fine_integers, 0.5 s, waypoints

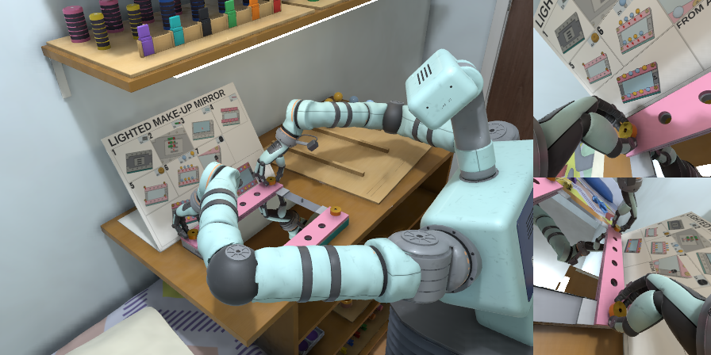R 632 -3 49, 0 -1 -100, 58 82 -1, 21, tips 11 23 104, 19 55 105, 3 57 105. L 652 281 48, 0 1 -100, -96 -28 0, 20, tips 13 -23 104, 18 -57 105, 4 -55 104. Base. Camera -12 802 754, 53 -64 -56, -79 -61 -5
63211,-325,4927,9465,29900,-177,2055,1087,2293,10361,1866,5519,10494,295,5696,10495,65243,28073,4810,-25058,18826,103,2041,1305,-2324,10402,1793,-5725,10524,350,-5525,10440,0,0,0

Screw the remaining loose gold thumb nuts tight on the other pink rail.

63271,-374,4851,21879,22616,-91,557,1595,3595,10061,1770,4552,10205,336,5054,10283,65347,28043,4803,-14356,27969,-48,595,1379,-3769,9951,1683,-4633,10248,319,-5283,10369,-15,-18,-3
